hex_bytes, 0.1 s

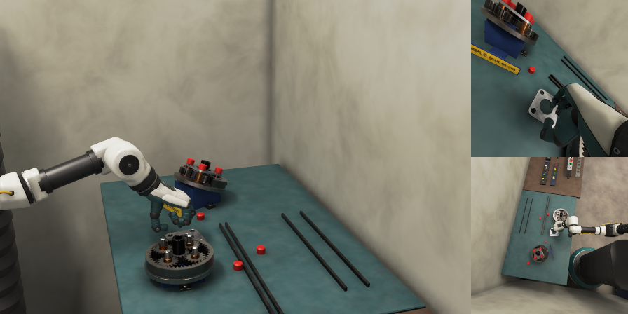R -152 612 1243, 0 100 0, 91 0 41, 11, tips 17 28 105, 18 66 107, 6 43 74, -10 41 65, -22 39 59. Base. Camera 1491, 0 33 94, 100 1 0

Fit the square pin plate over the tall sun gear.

8007FD81B800800800D738008008008008008008008008008007F480A800800800800800800
